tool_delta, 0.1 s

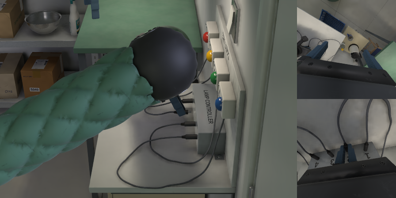R 79 749 1171, 43 90 -1, 2 0 100, 11. L -176 524 1383, 0 100 0, -29 0 96, 110. Camera 789, -1 52 85, 100 2 0

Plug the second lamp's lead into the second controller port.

R498500501500500500489 L499500500500500500500
